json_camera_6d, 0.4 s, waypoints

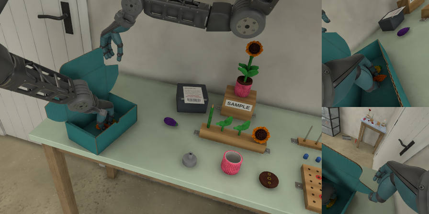R -176 -186 972, 1 88 48, -84 -26 49, 39, tips 15 20 124, 21 74 126, 4 74 125, -12 75 122. L -201 69 960, -7 79 60, -37 54 -75, 11, tips 15 -33 124, 21 -59 126, 4 -59 125, -12 -54 122. Base. Camera 1452, 5 -79 -61
{"right": {"position": [-0.176, -0.186, 0.972], "rotation": [-0.550, 0.406, -0.730, -0.835, -0.255, 0.487], "gripper": 0.039, "thumb": [0.015, 0.020, 0.124], "index": [0.021, 0.074, 0.126], "middle": [0.004, 0.074, 0.125], "ring": [-0.012, 0.075, 0.122]}, "left": {"position": [-0.201, 0.069, 0.960], "rotation": [0.926, 0.275, -0.258, -0.371, 0.543, -0.753], "gripper": 0.011, "thumb": [0.015, -0.033, 0.124], "index": [0.021, -0.059, 0.126], "middle": [0.004, -0.059, 0.125], "ring": [-0.012, -0.054, 0.122]}, "base": [0.000, 0.000, 0.000]}

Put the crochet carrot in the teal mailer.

{"right": {"position": [-0.176, -0.186, 0.972], "rotation": [-0.550, 0.406, -0.730, -0.835, -0.255, 0.487], "gripper": 0.039, "thumb": [0.015, 0.020, 0.124], "index": [0.021, 0.074, 0.126], "middle": [0.004, 0.073, 0.125], "ring": [-0.012, 0.075, 0.122]}, "left": {"position": [-0.201, 0.069, 0.960], "rotation": [0.926, 0.276, -0.258, -0.371, 0.542, -0.754], "gripper": 0.016, "thumb": [0.015, -0.029, 0.124], "index": [0.021, -0.064, 0.126], "middle": [0.004, -0.064, 0.126], "ring": [-0.013, -0.061, 0.123]}, "base": [0.000, 0.000, 0.000]}
